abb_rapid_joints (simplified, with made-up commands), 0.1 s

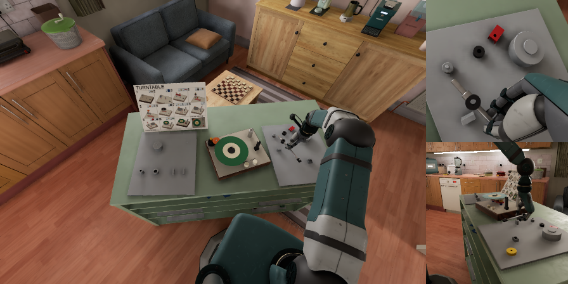R joints -9 70 66 44 37, 635 121 68, -53 28 -80, 71 -38 -60, 3, tips 16 38 124, 23 57 125, 7 55 125. Torso joints 806. Base. Head 32 58. Camera -2 210 903, 45 28 -85, 53 -85 0
MoveAbsJ [-8.8,69.7,66.3,43.8,36.8], v10, fine, tool0;
g_MoveTo 3.0;
Set_thumb [15.6,38.2,124.4];
Set_index [23.3,57.0,124.6];
Set_middle [6.5,55.3,125.2];
Set_torso [806.1];
Set_base [0.0,0.0,0.0];
Set_head [32.0,58.0];

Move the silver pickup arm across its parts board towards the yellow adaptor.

MoveAbsJ [-7.0,68.4,69.5,41.8,26.0], v150, fine, tool0;
g_MoveTo 0.0;
Set_thumb [14.7,48.2,121.4];
Set_index [22.6,52.9,123.2];
Set_middle [6.2,49.8,123.5];
Set_head [32.2,58.0];
